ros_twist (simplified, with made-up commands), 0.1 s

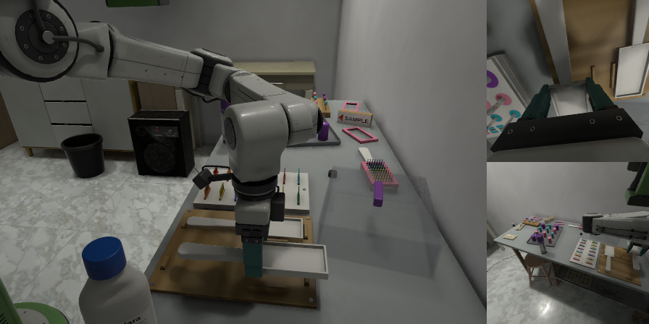R 642 10 923, 1 0 -100, 0 100 0, 68. Base. Camera 699 -419 1314, -15 88 -45, 99 15 -3

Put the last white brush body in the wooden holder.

twist: {linear: {x: -0.090, y: 0.059, z: -0.091}, angular: {x: 0.00, y: 0.00, z: 0.00}}
gripper: {position: 0.062}
cmd_vel: {linear: {x: 0.000, y: 0.000}, angular: {z: 0.00}}
